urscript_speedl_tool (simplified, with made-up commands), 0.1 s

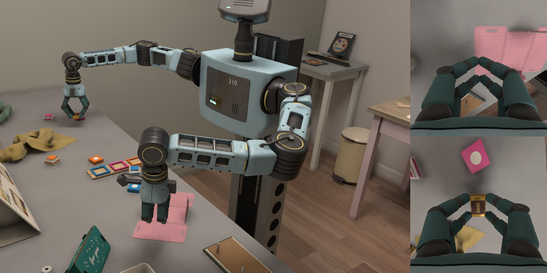R -499 630 1524, 1 100 0, 99 -1 12, 23, tips 19 -21 131, 19 18 131, -19 19 131, -19 -20 131. L -89 608 816, 1 99 17, 10 -17 98, 0, tips 19 6 130, 19 -7 131, -19 -4 131, -19 9 131. Base. Camera 685, 2 42 91, 100 -5 0

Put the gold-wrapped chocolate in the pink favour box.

right: speedl(in_tool([-0.208, 0.098, -0.090, 0.01, 0.00, -0.45]), a=5)
right: rq_move(237)
right: set_thumb([0.000, 0.000, 0.000])
right: set_index([0.000, 0.000, 0.000])
right: set_middle([0.000, 0.000, 0.000])
right: set_ring([0.000, 0.000, 0.000])
left: speedl(in_tool([0.000, 0.000, 0.000, 0.00, 0.00, 0.00]), a=5)
left: rq_move(254)
left: set_thumb([0.000, 0.000, 0.000])
left: set_index([0.000, 0.000, 0.000])
left: set_middle([0.000, 0.000, 0.000])
left: set_ring([0.000, 0.000, 0.000])
set_base([0.000, 0.000, 0.00])
